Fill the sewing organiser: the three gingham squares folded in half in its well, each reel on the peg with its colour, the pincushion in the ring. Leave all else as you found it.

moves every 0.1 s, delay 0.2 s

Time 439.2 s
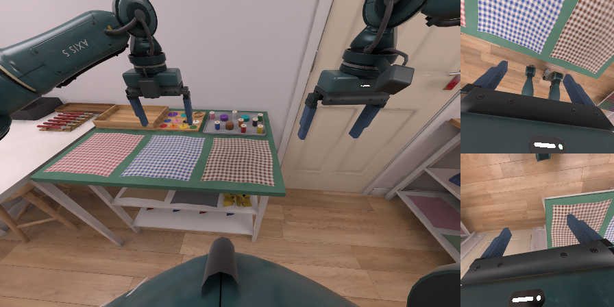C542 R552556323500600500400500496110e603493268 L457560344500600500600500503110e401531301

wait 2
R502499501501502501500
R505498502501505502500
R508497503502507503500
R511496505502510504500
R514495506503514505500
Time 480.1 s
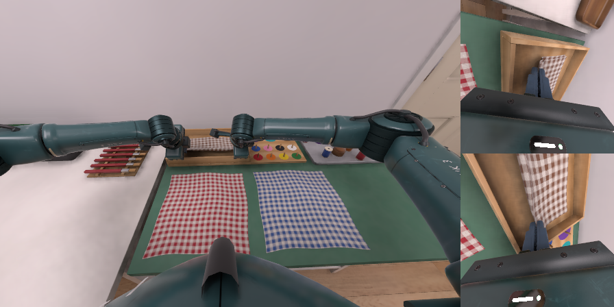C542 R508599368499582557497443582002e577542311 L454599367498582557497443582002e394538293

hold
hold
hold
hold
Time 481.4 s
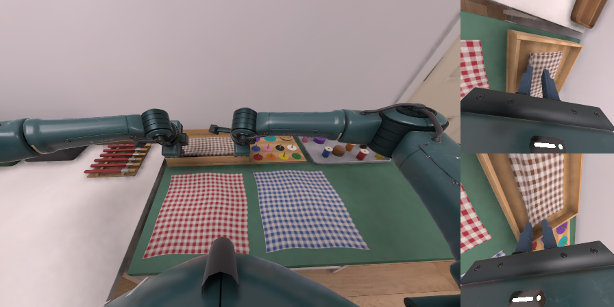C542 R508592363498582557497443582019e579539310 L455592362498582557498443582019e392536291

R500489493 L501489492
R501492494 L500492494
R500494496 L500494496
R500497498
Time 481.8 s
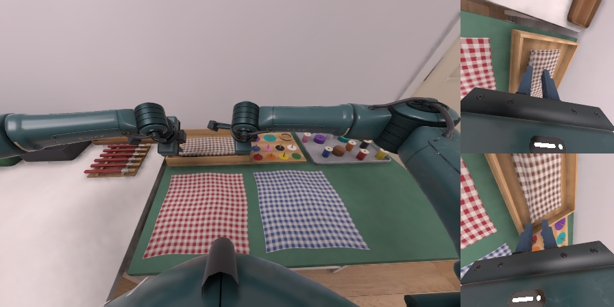C542 R508587360498582557497443582019e581536310 L455587358498582557498443582019e390533290

hold
L500500500
hold
R500500500500500500532 L500500499500500500532
R500501495498500500500 L500501495498500500500
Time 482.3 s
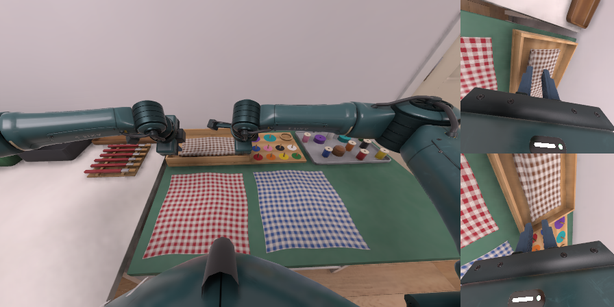C542 R508586359498582557497443582019e581535309 L455586357498582557497443582019e390532289

R499502489496500500500 L500502489496500500500
R499503482493500500500 L500502482493500500500
R500504476491500500500 L499503477491500500500
R500504473490500500500 L499504473490500500500
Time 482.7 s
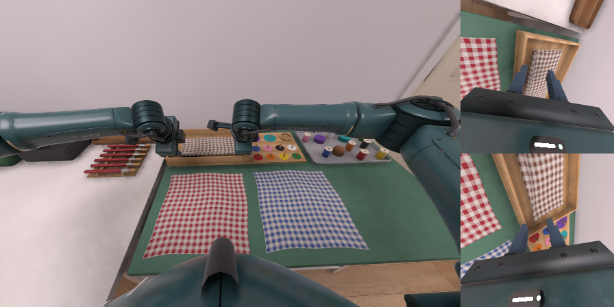C542 R508586357498584555497445584042e581535309 L455586355498584555498445584043e390532289

R499504470489500500500 L499505470488500499500e496494495
R499505468488500499500 L499505468488500499500e496496495
R500505469488500499500 L500504469488500500500e496499496
R499504469488500499500e499499500 L499505469488500500500e496499496
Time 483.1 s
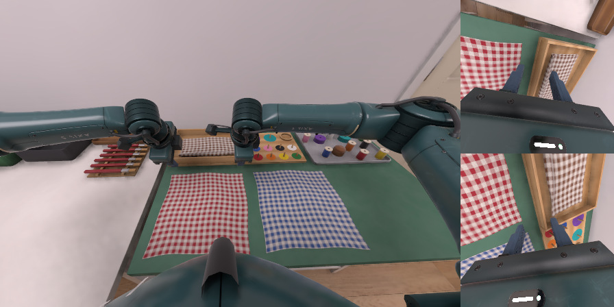C542 R507587345498591541497459591051e582536309 L454588343499591541497459591051e388531287

R500504468488501499500e500498500 L499504468488500499500
R499504469488500500500 L499504468488500499500
R499506469488500500500 L500506469488500500500
R500509470489500499500 L500509470489500500500
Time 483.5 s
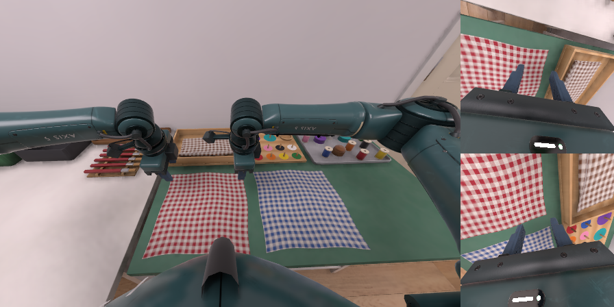C542 R507589330499597524497476597051e582535309 L454589329499597524497476597051e385530284

R499513472490500499500 L499513472490500500500
R499515477492500500500 L499515477491500500500
R500516482494500500500 L500516482493500500500
R500514487495500500500 L500514487496500500500
